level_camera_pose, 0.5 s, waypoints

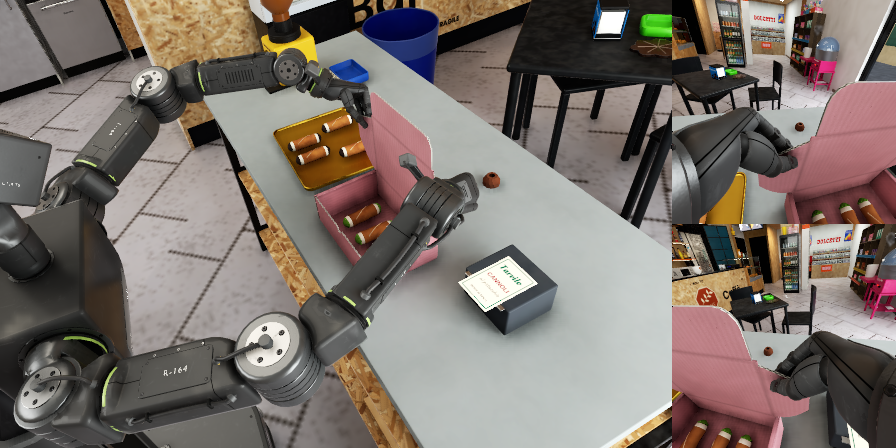R 113 611 672, -26 71 66, 93 0 36, 0, tips 13 30 105, 18 43 106, 3 44 106, -11 44 102, -23 44 92. L -11 611 920, 37 71 -60, -85 -1 -53, 1, tips 13 -30 105, 18 -43 106, 4 -43 106, -11 -43 103, -24 -44 92. Base. Camera 812, -9 70 71, 99 13 0
R528653418474571566593500536000t500500500i500500500m500500500r500500500l500500500 L497653480537571440415499447001t500500500i500500500m500500500r500500500l500500500 B500500500

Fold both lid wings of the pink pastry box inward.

R526653417493572569600500510000t501511496i500493498m500497498r500498500l501497499 L496653478550572452432499427000t501489496i499505498m500502498r500502499l501505499
